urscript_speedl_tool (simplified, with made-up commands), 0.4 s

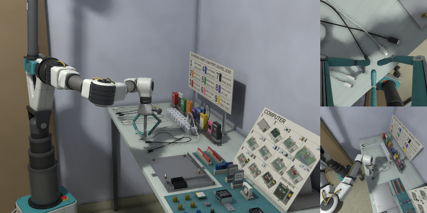R -66 768 1795, 0 100 -1, -87 0 -50, 23, tips 0 -18 167, 15 9 167, -16 9 167. Base. Camera 796, 0 31 95, 100 -1 0

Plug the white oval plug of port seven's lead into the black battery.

speedl(in_tool([-0.002, 0.018, 0.001, 0.00, 0.00, -0.22]), a=5)
rq_move(221)
set_thumb([0.000, 0.000, 0.000])
set_index([0.000, 0.000, 0.000])
set_middle([0.000, 0.000, 0.000])
set_base([0.000, 0.000, 0.000])
